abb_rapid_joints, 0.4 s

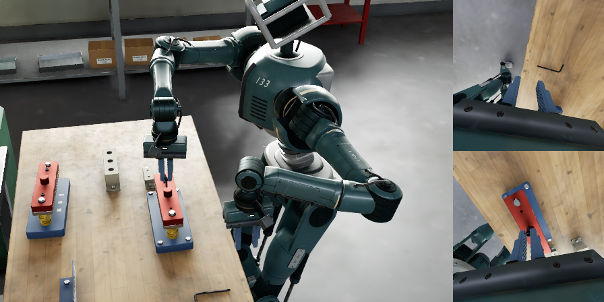R joints 104 -12 -97 68 -74 86 6, 424 141 194, 1 -1 -100, 95 -31 1, 9. L joints 123 100 -113 124 -89 101 -71, 296 429 168, 0 -1 -100, 99 -11 0, 32. Torso joints 452. Base. Camera 703 1416 1154, -28 -78 -56, -95 32 2
T_ROB_R: MoveAbsJ [104.0,-11.8,-97.4,67.6,-73.9,86.2,6.2], vmax, fine, tool0;
T_ROB_R: g_MoveTo 8.8;
T_ROB_L: MoveAbsJ [122.6,100.5,-113.0,124.4,-89.0,100.8,-70.9], vmax, fine, tool0;
T_ROB_L: g_MoveTo 31.6;
Set_torso [452.2];
Set_base [0.0,0.0,0.0];

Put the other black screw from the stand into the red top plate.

T_ROB_R: MoveAbsJ [99.5,-18.0,-99.2,60.2,-76.4,84.5,-6.3], vmax, fine, tool0;
T_ROB_R: g_MoveTo 0.0;
